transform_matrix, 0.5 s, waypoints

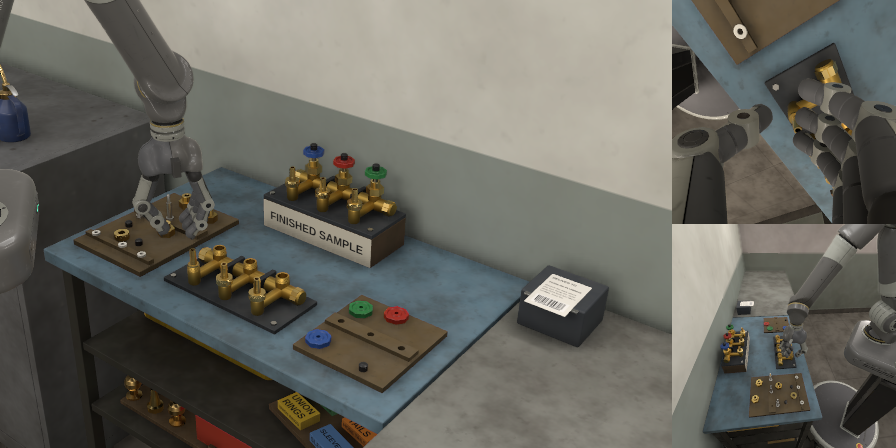R 394 202 123, 1 0 -100, 99 12 1, 23, tips 0 -24 175, 30 22 178, 0 22 178, -30 22 178. Base. Camera 324 -1283 917, 22 85 -48, 97 -24 2
matrix: -0.115 0.993 0.010 0.394 0.993 0.115 -0.002 0.202 -0.003 0.010 -1.000 0.123; gripper: 0.023; thumb: 0.000 -0.024 0.175; index: 0.030 0.022 0.178; middle: 0.000 0.022 0.178; ring: -0.030 0.022 0.178
base: 0.000 0.000 0.000

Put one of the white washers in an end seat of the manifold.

matrix: -0.137 0.991 0.000 0.393 0.991 0.137 0.000 0.204 0.000 0.000 -1.000 0.122; gripper: 0.028; thumb: 0.000 -0.029 0.177; index: 0.030 0.030 0.180; middle: 0.000 0.027 0.180; ring: -0.030 0.030 0.180
